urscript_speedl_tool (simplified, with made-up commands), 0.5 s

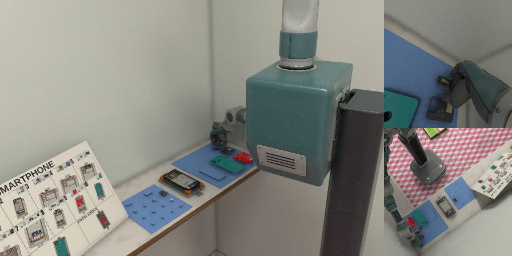R 85 774 1459, 0 100 0, -59 0 80, 7, tips 18 31 106, 18 62 108, 6 43 66, -10 41 59, -21 40 53. Base. Camera 1630, -2 41 91, 100 5 0

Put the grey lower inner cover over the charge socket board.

speedl(in_tool([0.123, -0.083, -0.058, 0.00, 0.00, 0.00]), a=5)
rq_move(255)
set_thumb([0.000, 0.000, 0.000])
set_index([0.000, 0.000, 0.000])
set_middle([0.000, 0.001, -0.002])
set_ring([0.000, 0.002, -0.002])
set_little([-0.002, 0.001, -0.003])
set_base([0.000, 0.000, 0.000])
